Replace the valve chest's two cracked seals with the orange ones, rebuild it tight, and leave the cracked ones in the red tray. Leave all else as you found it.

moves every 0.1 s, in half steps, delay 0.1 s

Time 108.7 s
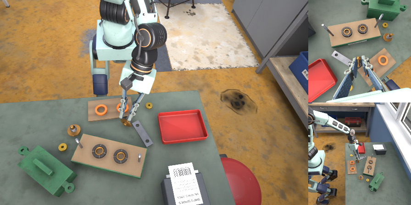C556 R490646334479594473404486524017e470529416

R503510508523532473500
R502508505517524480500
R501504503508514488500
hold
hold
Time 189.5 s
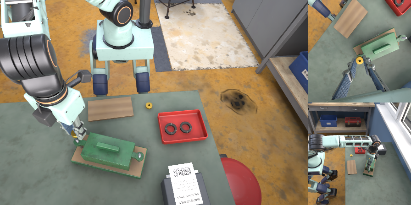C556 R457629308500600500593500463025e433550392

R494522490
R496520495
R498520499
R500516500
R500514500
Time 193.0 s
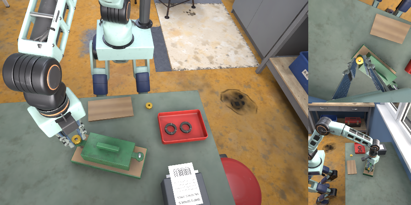C556 R456636306499600500579501561025e464542389

R506510501501536498513
R506510501501514498500
hold
hold
hold
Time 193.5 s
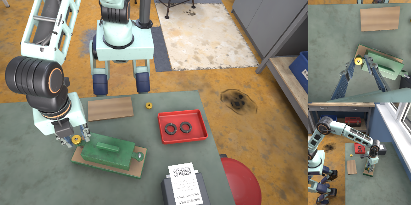C556 R456637306500600500592500539038e467542388

hold
R500500500500454500500
R500498500500408500500
R497498501500392500500
R499500502500388500500
R500500500500388500500
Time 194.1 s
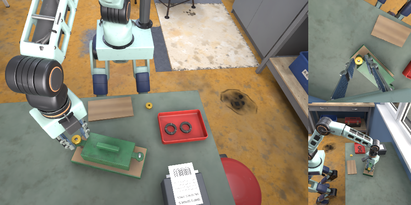C556 R456637306500600500559500581038e464542389

R500498500501388498500e471502503
R500498500501388498500
R497500501500388500500
R500500500500388500500
R500500500500390500500
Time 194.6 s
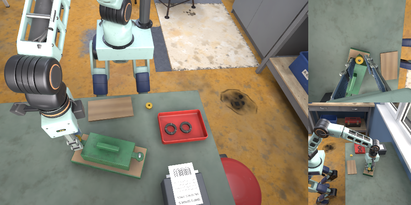C556 R456637306500600500459500591038e458542390

R498500499501390498500
R500498500501388498500
R498498499500390500500e472506502
R500500500500388500500
R500500500500388500500
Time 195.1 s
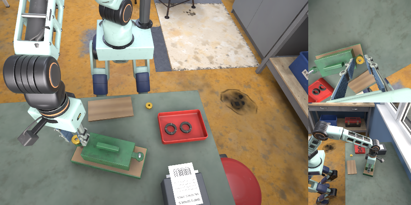C556 R456637306500600500401500510038e452543390

R500500500500390500500
R500500500500390500500
R498500499500390500500e469512500
R500500500500388500500
R498500499500390500500
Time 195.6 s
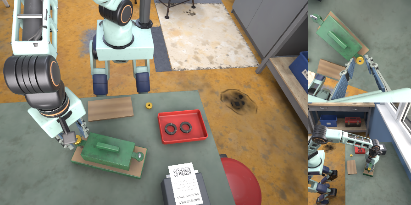C556 R456637306500600500442500419038e445546390

R500500500500390500500
R500500500500390500500
R500500500500390500500e467518499
R498500499500390500500
R497500501500388500500
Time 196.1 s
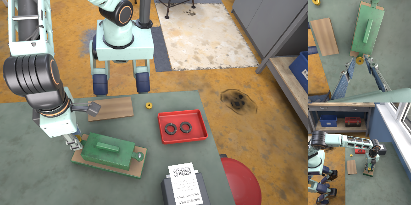C556 R456637306500600500540500409038e437549390

R500500500498396499500
R500500500500430500500
R500500500500466500462
hold
R500500500500498500500
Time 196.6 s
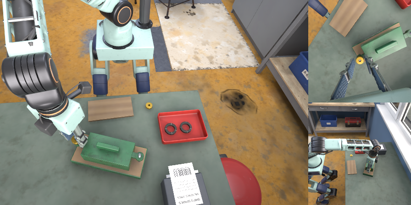C556 R456637306500600500592500461036e432553389

hold
hold
R500500500500546500500
R500500500500592500500e521484504
R500500500500610500500
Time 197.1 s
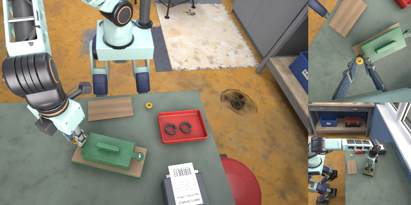C556 R456637306500600500587500451025e433552390

R500500500500612500500
R502500501500610500500
R502502501500610500500
R502502501500612500500
R502502501500610500500e522492500
